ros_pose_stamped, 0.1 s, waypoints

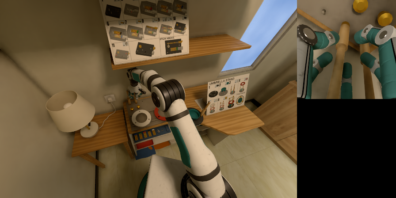R 618 441 134, 11 6 -99, -19 98 4, 45, tips 0 -30 147, 30 -9 146, 18 25 147, -18 25 147, -29 -10 147. Camera 19 205 817, 64 13 -75, 20 -98 0
pose: {position: {x: 0.6182, y: 0.4414, z: 0.1335}, orientation: {x: -0.092, y: 0.994, z: 0.023, w: 0.056}}
gripper: {position: 0.0448}
thumb: {thumb_x: 0.0000, thumb_y: -0.0300, thumb_z: 0.1466}
index: {index_x: 0.0295, index_y: -0.0094, index_z: 0.1465}
middle: {middle_x: 0.0180, middle_y: 0.0250, middle_z: 0.1467}
ring: {ring_x: -0.0175, ring_y: 0.0247, ring_z: 0.1467}
little: {little_x: -0.0290, little_y: -0.0098, little_z: 0.1466}

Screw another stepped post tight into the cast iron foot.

pose: {position: {x: 0.6318, y: 0.4497, z: 0.1292}, orientation: {x: -0.092, y: 0.996, z: 0.005, w: 0.013}}
gripper: {position: 0.0368}
thumb: {thumb_x: 0.0000, thumb_y: -0.0260, thumb_z: 0.1466}
index: {index_x: 0.0245, index_y: -0.0084, index_z: 0.1465}
middle: {middle_x: 0.0150, middle_y: 0.0210, middle_z: 0.1467}
ring: {ring_x: -0.0155, ring_y: 0.0207, ring_z: 0.1467}
little: {little_x: -0.0259, little_y: -0.0083, little_z: 0.1466}
